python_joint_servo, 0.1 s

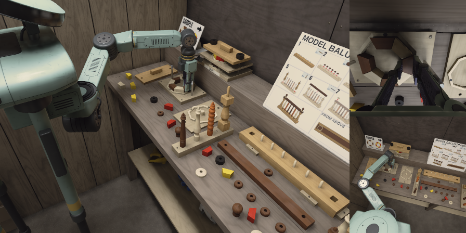R joints -60 108 92 85 72 90 -25, 770 157 53, 0 0 -100, 0 -100 0, 23. Torso joints 619. Base. Camera 113 -821 763, 41 68 -61, 86 -51 0
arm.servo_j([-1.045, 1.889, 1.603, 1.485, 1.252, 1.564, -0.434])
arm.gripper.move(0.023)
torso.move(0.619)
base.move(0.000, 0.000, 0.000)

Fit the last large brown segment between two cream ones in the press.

arm.servo_j([-1.047, 1.884, 1.607, 1.492, 1.257, 1.557, -0.437])
arm.gripper.move(0.000)
